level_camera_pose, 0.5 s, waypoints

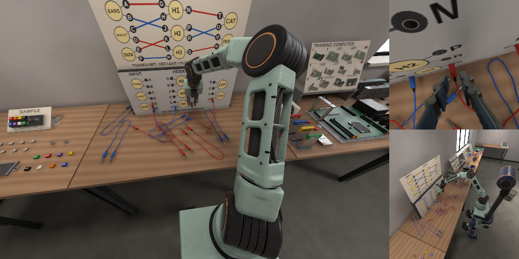R -16 488 683, -6 92 38, 99 1 13, 26. Base. Head -7 47. Camera 593, 0 73 68, 100 0 0
R496622421494592538599501513026 B500500500 E500500

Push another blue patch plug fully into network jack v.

R503619401515593534590501457026
